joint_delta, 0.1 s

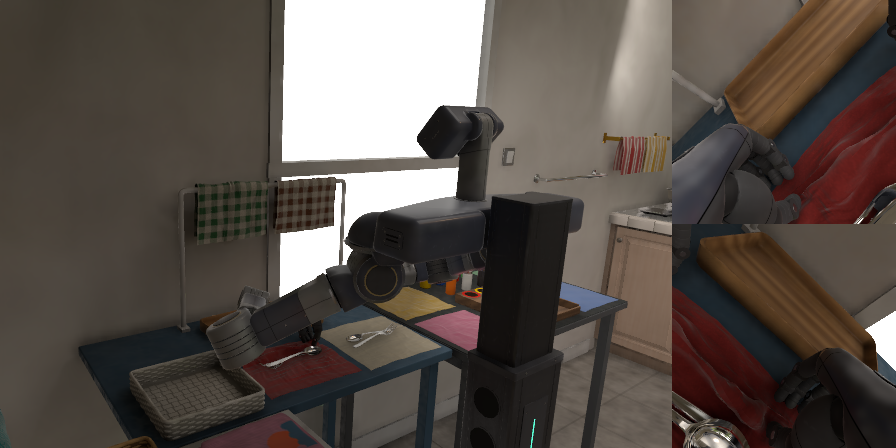R joints 10 63 -91 77 30 -65 68, 545 44 14, 0 0 -100, 98 18 0, 21, tips 15 30 124, 21 66 125, 4 67 125, -12 67 122, -28 69 110. L joints 62 64 -99 89 47 -47 30, 549 257 14, 1 -1 -100, -99 16 -1, 17, tips 16 -33 123, 21 -64 125, 4 -66 125, -12 -66 122, -28 -68 109. Torso joints 564. Base. Camera -689 894 706, 78 -59 -22, -59 -80 4

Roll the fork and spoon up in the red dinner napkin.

R500499501498506499496496t501508498i500497499m500500501r500497500l500497500 L502499498501500499499501t499497500i500500500m500500500r500504500l500504500 B500500500
